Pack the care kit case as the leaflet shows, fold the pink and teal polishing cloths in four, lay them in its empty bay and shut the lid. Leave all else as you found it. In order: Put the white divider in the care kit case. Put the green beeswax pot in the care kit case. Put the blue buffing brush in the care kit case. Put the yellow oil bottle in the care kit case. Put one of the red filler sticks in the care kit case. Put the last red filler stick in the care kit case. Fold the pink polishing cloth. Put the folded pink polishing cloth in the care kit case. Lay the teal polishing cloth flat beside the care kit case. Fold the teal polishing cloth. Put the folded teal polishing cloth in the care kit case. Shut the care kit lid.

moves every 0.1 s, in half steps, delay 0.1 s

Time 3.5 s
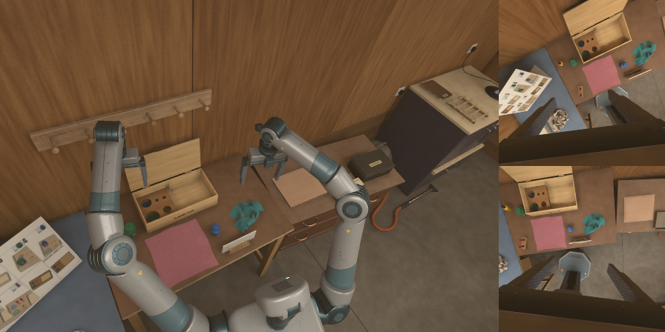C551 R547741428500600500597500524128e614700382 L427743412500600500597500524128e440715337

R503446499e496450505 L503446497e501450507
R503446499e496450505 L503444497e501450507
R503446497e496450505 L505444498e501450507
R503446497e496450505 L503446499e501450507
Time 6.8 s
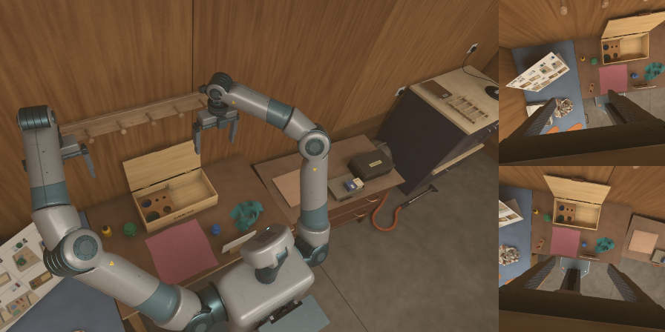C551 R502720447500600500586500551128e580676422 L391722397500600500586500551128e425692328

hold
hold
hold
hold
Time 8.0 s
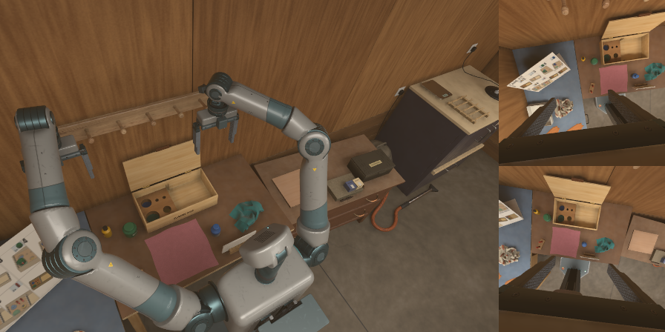C551 R502720447500600500586500551128e580676422 L391721396500600501586500551128e425692327

L491486472507496503500e501494470
L491484470510496503500e502494466
L489482466510496503500e503494461
L488482464513498503500e500498456
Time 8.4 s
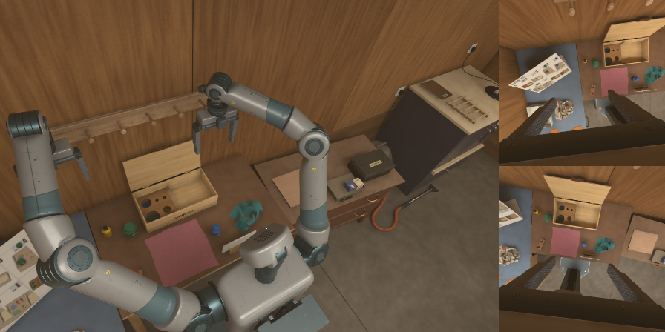C551 R502720447500600500586500551128e580676422 L389719392498600505585499553128e424691321

L486480460513496503500e499498450
L484482456515496504500e499502445
L482482452515496504500e498504439
L484484451517496504500e499506435
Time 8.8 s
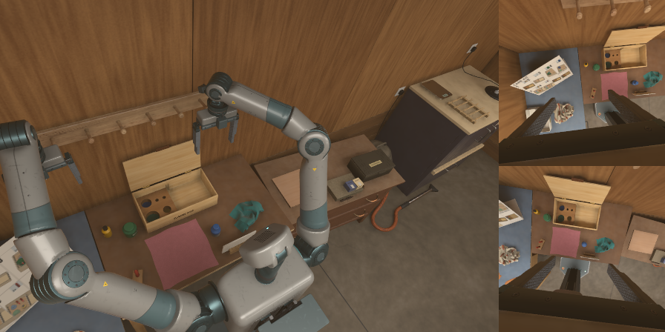C551 R502720447500600500586500551128e580676422 L386716386496599513584496554128e425691311

L483484448519496502500e499508432
L483486448519496502500e501512429
L483488445520496504500e498518426
L485492446522496502500e498522423
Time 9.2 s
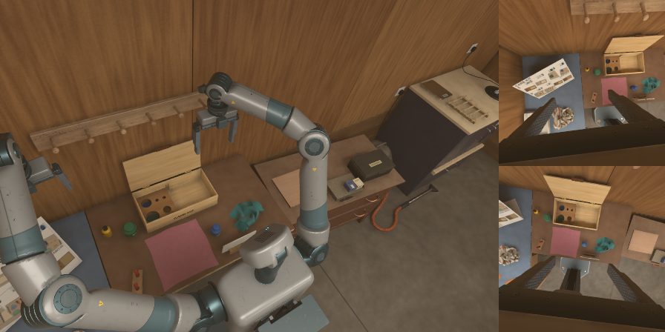C551 R502720447500600500586500551128e580676422 L382714377494597523583492556128e425692299

L485496446522496502500e496528419
L486498447523498501500e496532419
L488500451524498502500e496538419
L491504454526500500500e496544419
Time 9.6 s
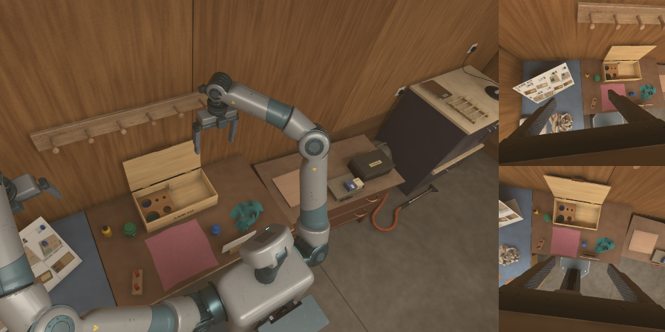C551 R502720447500600500586500551128e580676422 L379714368492593536581485556128e424697284

L493508458526500500500e495550421
L495512462528502500500e493554422
L498514467528502500500e493562427
L501516473530504498500e492566431
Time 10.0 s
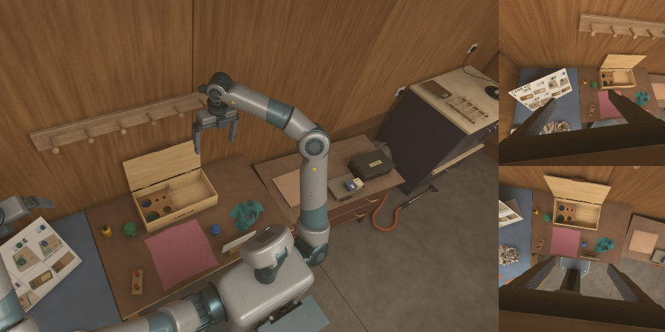C551 R502720447500600500586500551128e580676422 L376715361492586550581477553128e424705270

L505516481530504498500e488570439
L509518489530506498500e484574443
L512524494530508498500e478582451
L511544499525512495500e473590460
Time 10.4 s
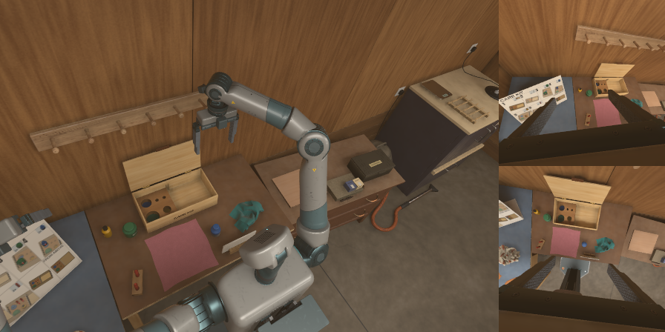C551 R502720447500600500586500551128e580676422 L376718357494576565582467546128e422717258

L509576505519516492500e460610473
L509606515513520490500e452622486
L516624531509524489500e445626504
L529624547506528489500e445622520
